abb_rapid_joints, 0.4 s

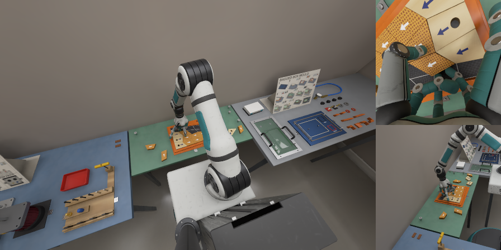R joints -7 47 104 -1 44 4, 502 49 31, -27 -5 -96, 96 6 -28, 48, tips 0 -49 146, 110 -36 130, 14 19 147, -15 20 147, 20 7 93. Torso joints 753. Base. Camera 11 166 867, 53 -17 -83, -30 -95 0
MoveAbsJ [-6.7,47.2,104.4,-1.4,44.3,4.0], vmax, fine, tool0;
g_MoveTo 48.2;
Set_thumb [0.0,-48.5,146.4];
Set_index [110.1,-35.5,130.3];
Set_middle [14.1,18.7,146.5];
Set_ring [-14.5,19.6,146.6];
Set_little [19.9,6.7,93.3];
Set_torso [753.0];
Set_base [0.0,0.0,0.0];

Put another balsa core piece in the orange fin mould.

MoveAbsJ [-6.7,45.5,105.1,-1.3,45.4,4.2], vmax, fine, tool0;
g_MoveTo 48.3;
Set_thumb [0.0,-47.0,146.4];
Set_index [111.5,-35.9,129.1];
Set_middle [14.8,19.2,146.4];
Set_ring [-14.5,19.2,146.9];
Set_little [20.0,6.7,93.2];
